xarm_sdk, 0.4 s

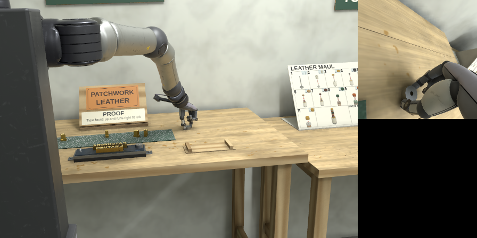R 580 -483 10, 0 0 -100, 65 -76 0, 13, tips 13 21 105, 12 57 106, 6 36 62, -9 34 56. Base. Camera -767 -273 435, 95 -12 -28, -14 -99 -3
arm.set_servo_cartesian([579.6, -482.5, 10.3, -179.9, 0.0, 40.2])
arm.set_gripper_position(134)
arm.move_thumb(12.7, 21.1, 104.8)
arm.move_index(12.2, 56.6, 105.8)
arm.move_middle(5.7, 36.1, 62.0)
arm.move_ring(-8.7, 33.7, 55.6)
base.move(0.0, 0.0, 0.0)

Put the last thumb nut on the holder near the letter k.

arm.set_servo_cartesian([579.6, -482.6, 10.1, -179.9, 0.1, 40.2])
arm.set_gripper_position(0)
arm.move_thumb(13.6, 35.2, 100.6)
arm.move_index(14.4, 41.9, 101.6)
arm.move_middle(5.7, 36.1, 58.8)
arm.move_ring(-8.7, 33.7, 52.6)
base.move(-0.1, 0.1, 0.0)
